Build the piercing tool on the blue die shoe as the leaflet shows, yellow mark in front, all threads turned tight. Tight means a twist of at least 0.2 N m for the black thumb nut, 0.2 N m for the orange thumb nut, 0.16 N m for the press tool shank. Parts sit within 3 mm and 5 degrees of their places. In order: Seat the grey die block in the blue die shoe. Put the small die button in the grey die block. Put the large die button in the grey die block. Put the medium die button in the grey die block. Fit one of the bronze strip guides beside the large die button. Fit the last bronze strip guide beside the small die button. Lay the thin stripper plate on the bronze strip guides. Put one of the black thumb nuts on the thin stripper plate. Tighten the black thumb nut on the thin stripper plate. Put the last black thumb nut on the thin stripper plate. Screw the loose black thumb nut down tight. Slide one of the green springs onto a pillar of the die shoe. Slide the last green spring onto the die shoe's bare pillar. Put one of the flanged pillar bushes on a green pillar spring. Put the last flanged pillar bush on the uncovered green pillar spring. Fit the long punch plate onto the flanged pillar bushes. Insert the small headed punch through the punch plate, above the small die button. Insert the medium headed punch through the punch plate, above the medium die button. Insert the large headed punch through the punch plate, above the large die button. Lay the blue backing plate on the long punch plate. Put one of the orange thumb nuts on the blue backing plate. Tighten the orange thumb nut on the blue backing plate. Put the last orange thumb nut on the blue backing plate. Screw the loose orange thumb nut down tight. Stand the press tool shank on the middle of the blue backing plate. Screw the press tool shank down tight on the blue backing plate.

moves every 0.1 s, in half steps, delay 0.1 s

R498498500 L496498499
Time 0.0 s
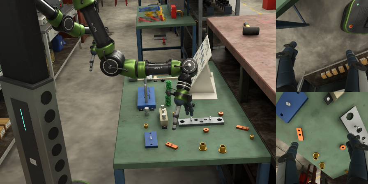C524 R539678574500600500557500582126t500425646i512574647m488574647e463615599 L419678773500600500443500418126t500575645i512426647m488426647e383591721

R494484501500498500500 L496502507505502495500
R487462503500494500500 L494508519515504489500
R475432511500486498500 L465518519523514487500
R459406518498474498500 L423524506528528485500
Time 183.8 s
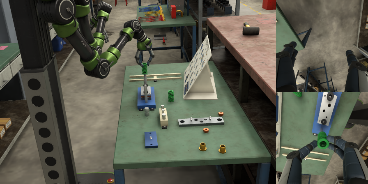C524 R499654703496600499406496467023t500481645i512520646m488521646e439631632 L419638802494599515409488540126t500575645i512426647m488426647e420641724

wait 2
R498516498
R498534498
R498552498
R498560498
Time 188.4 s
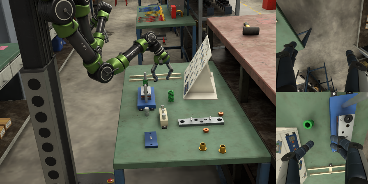C524 R523668679498600500400498504044t500469645i512530646m488529646e446632622 L419638802494599515409488540126t500575645i512426647m488426647e420641724

R539534450500524496500
R518524472
hold
hold
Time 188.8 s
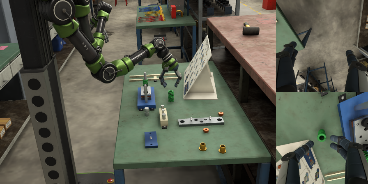C524 R534675668499600500404499526044t500469645i512530646m488529646e449632620 L419638802494599515409488540126t500575645i512426647m488426647e419641724

hold
hold
hold
hold
R496510502
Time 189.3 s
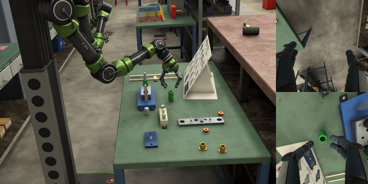C524 R534676667500600500404500527044t500469645i512530646m488529646e449632620 L419638802494599515409488540126t500575645i512426647m488426647e420641724

R496522506
R496536506
R496542504
R498538500
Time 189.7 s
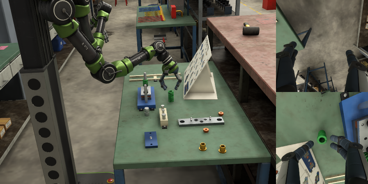C524 R534680668500600500404500527044t500469645i512530646m488529646e448632620 L419638802494599515409488540126t500575645i512426647m488426647e420641724

R498532498
hold
R498508498
hold
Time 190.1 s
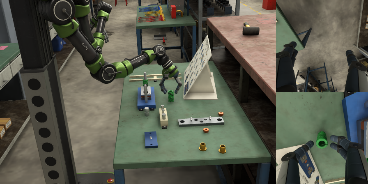C524 R534685668500600500404500527044t500469645i512530646m488529646e448632620 L419638802494599515409488540126t500575645i512426647m488426647e420641724

hold
Rt500504500i500496500m500497500
Rt500505500i500495500m500496500
hold
Rt500505500i500495500m500496500
